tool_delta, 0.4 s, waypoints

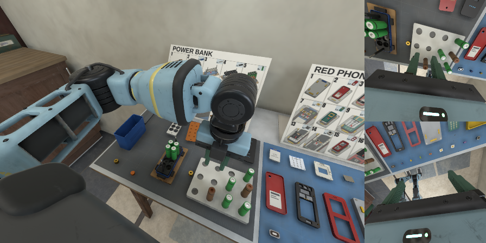R 390 238 -17, 0 100 0, 88 0 -47, 110. L 89 356 218, -1 100 0, 91 1 -41, 30. Base. Head 28 43. Camera 466, 0 68 73, 100 0 0

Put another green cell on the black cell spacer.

R500500500500500500500 L493559508500501500500 B500500500
